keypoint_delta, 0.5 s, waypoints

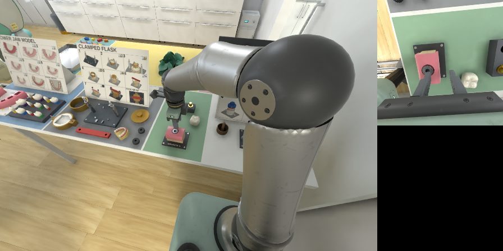R -51 506 399, 0 100 0, 21 0 98, 40. Camera 606, 0 80 60, 100 0 0

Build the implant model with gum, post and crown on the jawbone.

R561507667501500500501500500
